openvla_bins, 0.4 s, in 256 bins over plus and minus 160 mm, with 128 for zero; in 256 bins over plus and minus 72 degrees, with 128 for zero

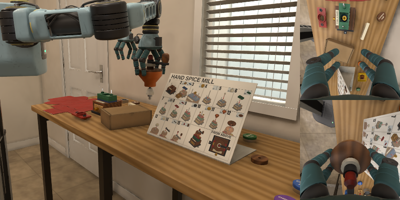R 1 -107 985, -1 98 21, 74 -14 65, 76, tips 19 -45 131, 19 47 131, -19 47 131, -19 -45 131. L -130 -231 1426, -3 98 21, 69 -13 71, 50, tips 18 33 130, 19 -33 131, -19 -33 131, -19 33 131. Base. Camera 406, 1 -98 -21

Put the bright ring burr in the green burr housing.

127 127 129 128 128 128 140 128 128 128 128 127 128 128 128 128 128 128 128 127 128 129 128 128 128 115 128 128 128 128 128 128 128 128 128 128 128 128 133 214 128
